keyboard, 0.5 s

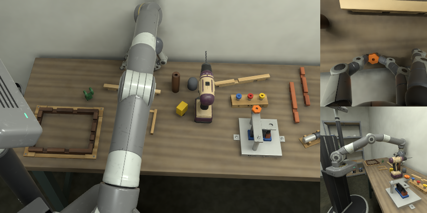R -56 1255 1085, -2 100 1, -98 -2 17, 26, tips 0 -26 175, 30 108 170, 0 23 177, -30 102 173. Base. Camera 1282, -1 82 57, 100 1 0

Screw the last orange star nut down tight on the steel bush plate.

> d16 r63 s27 e6 x14 index 0 -5 3 ring 0 -2 1
